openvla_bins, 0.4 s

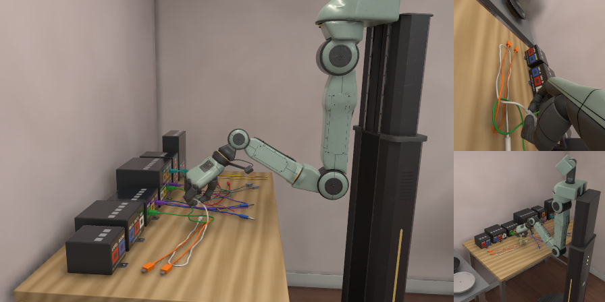R -104 180 1311, -26 85 46, -76 11 -64, 0, tips 22 42 128, 24 68 130, 8 54 76, -13 52 68. Base. Camera 525, 1 -98 -20

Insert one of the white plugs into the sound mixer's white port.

101 132 93 126 48 114 0 128 128 128 128 128 128 128 128 128 128 128 128 128 128 128
